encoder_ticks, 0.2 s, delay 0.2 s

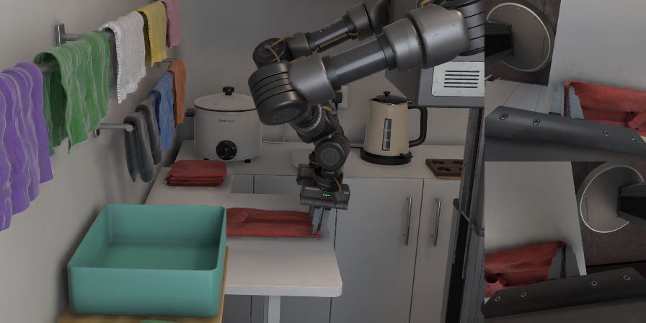R joints 67 6 -119 114 -64 -41 104, 307 -55 16, 11 12 -99, -99 0 -11, 5. L joints 71 4 -125 115 -59 -40 106, 307 52 16, 11 -12 -99, 99 0 11, 6. Torso joints 904. Base. Camera 469 1525 645, 1 -95 -30, -100 -2 1
2811,2120,692,3351,1317,1578,3233,5,2852,2088,631,3351,1378,1594,3253,6,904,0,0,2048

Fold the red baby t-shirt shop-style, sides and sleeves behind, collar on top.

2818,2112,693,3373,1295,1579,3271,6,2861,2078,634,3376,1351,1595,3295,6,904,0,0,2048
